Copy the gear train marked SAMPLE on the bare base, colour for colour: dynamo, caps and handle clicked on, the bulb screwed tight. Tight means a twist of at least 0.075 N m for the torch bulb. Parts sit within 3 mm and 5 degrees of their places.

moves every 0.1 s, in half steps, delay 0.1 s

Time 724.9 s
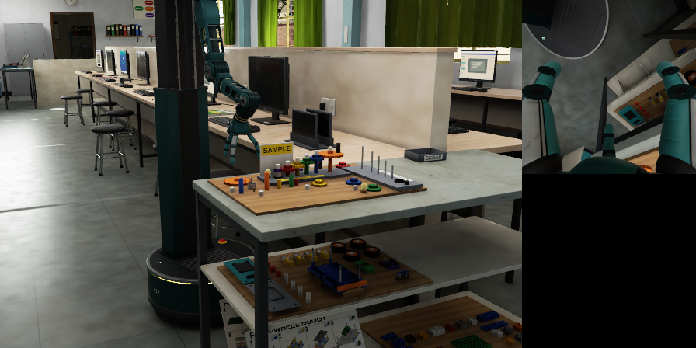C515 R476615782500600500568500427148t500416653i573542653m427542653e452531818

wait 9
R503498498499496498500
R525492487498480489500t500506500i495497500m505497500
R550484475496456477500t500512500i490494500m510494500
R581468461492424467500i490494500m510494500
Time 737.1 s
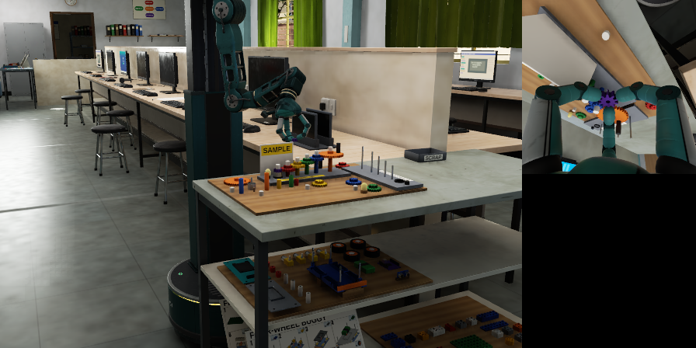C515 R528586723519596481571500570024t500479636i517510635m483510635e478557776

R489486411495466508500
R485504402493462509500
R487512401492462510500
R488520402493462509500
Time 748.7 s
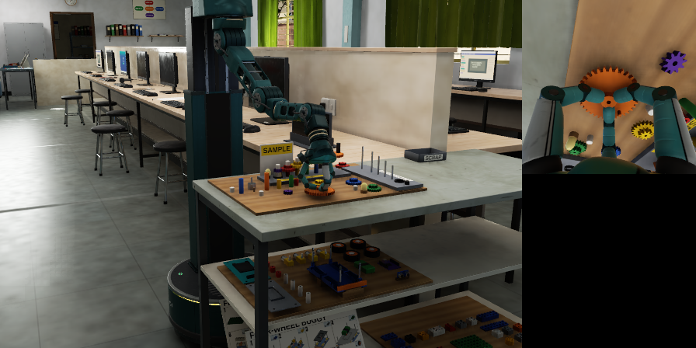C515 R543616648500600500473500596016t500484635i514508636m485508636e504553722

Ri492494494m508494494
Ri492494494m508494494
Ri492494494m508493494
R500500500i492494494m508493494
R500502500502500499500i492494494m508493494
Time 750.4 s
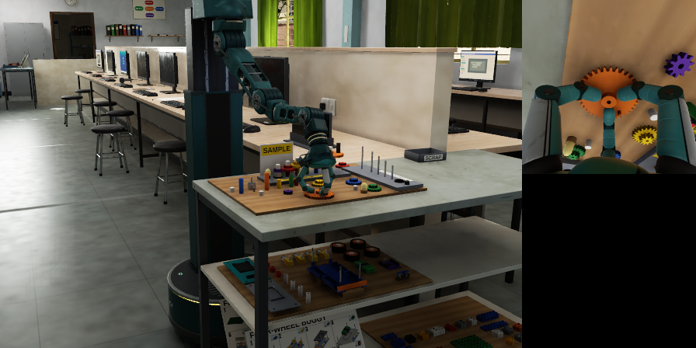C515 R543617649500600501473499596027t500479636i519511636m481511636e504552721

R500460500t500499500e501458497
R500456500e502454499
R500460500t500499501i500500501e501458497
R500476500e502474499
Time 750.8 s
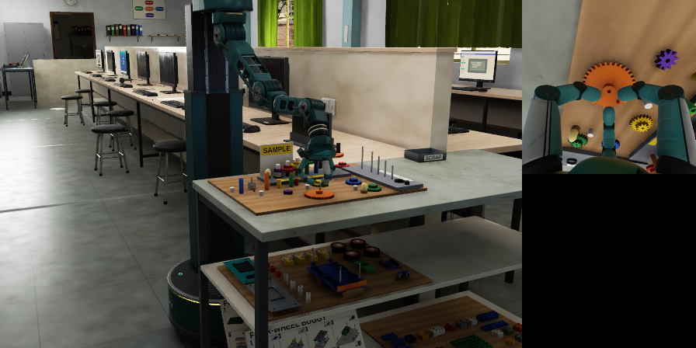C515 R543609648500600501473499596028t500478636i520511636m481511636e504543721

R500490500
hold
hold
hold
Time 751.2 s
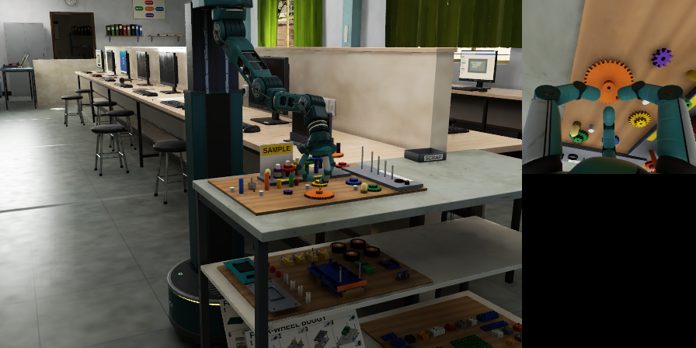C515 R543608648500600501473499596028t500477637i520511637m481511636e504542721

R500476500493500497500
R499452503486500492500t500502500i498499500m502499500
R496432509478500487500t500502499i497498498m502499499
R492426519474504483500t500502500i498499500m501499501
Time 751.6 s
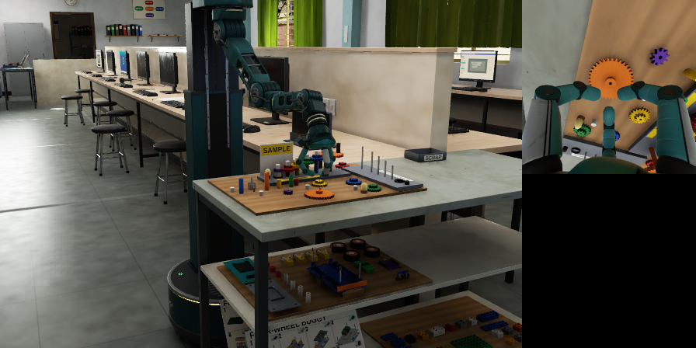C515 R543600649505600492473509596026t500479636i518511636m482511636e501550727

R485436537473510481500t500502499i497498498m502499499
R477452558474514480500t500504498i495497497m505497497
R469464577483520482500t500500501i501500500m501500500
R465470586492524486500t500499501
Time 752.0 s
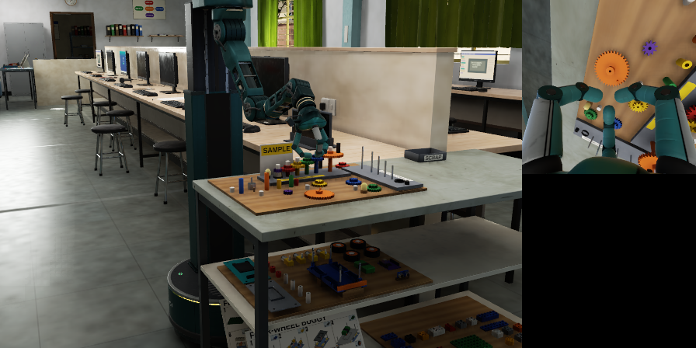C515 R539588659517595473485529594018t500482635i515508634m485509634e493564742

R462476593501526490500i503502502
R461482598507528491500
R460486601507528491500
R461490602507528491500
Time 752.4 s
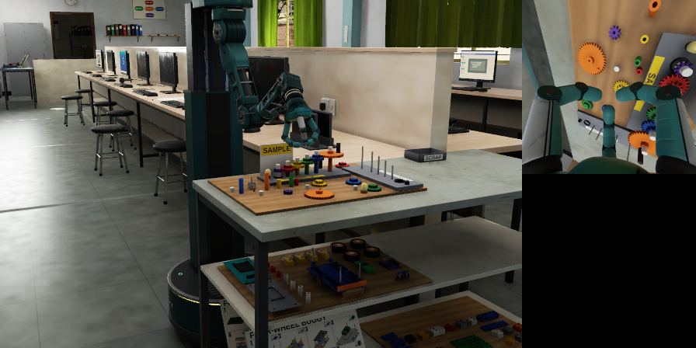C515 R531584678519594471505529596023t500480636i517510636m483510636e488572756

R461494602508528490500
R458498602508528490500
R458502602509528492500
R460506601509528492500
